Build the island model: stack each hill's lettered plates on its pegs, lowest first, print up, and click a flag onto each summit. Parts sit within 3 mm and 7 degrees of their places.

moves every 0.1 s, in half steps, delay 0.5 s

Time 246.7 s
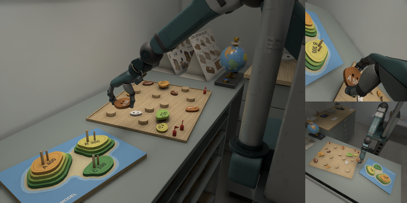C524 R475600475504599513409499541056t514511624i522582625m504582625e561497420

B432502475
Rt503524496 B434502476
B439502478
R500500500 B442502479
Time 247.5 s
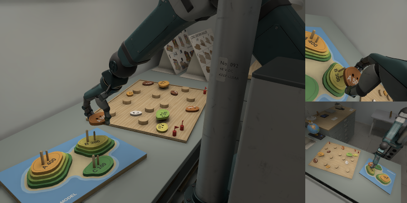C524 R458600444506599512416499554056t515511624i522582625m504582625e535497376

R500500500 B468501489
B474501491
B480501494
B485501495
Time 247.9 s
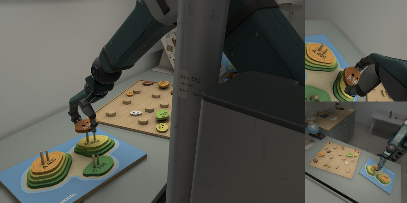C524 R450600433507599511419499559056t516511624i522582625m504582625e523498361

B492500497
hold
hold
Rt501523496
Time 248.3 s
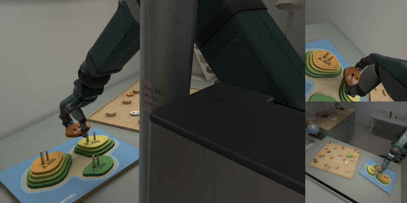C524 R446600427507599511421499562056t516511624i522582625m504582625e516498352

hold
hold
hold
hold
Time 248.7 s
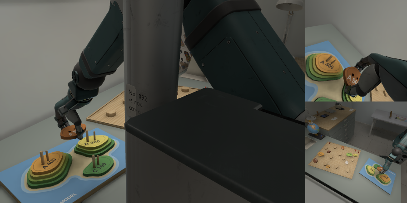C524 R444600424507599511422499562056t516511624i522582625m504582625e513498349

hold
R479500482500496500500
R459500464500490500500
R440498446500486500500
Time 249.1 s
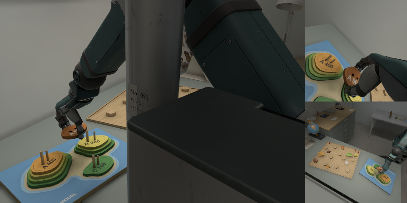C524 R444600425507599511422499563056t516511624i522582625m504582625e513498350

R433498442500484500500
R438500447500486500500
R451500458500490500500
R473500473498494500500
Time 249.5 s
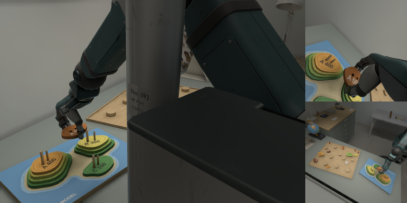C524 R444600425507599511422499563056t516511624i522582625m504582625e513498349

hold
hold
hold
Rt500524497
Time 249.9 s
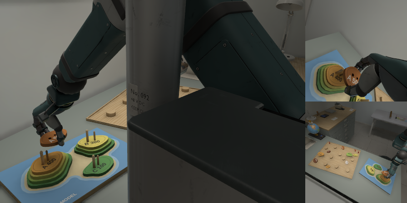C524 R431600413506599512416499554056t516511624i522582625m504582625e508498346

hold
hold
hold
hold
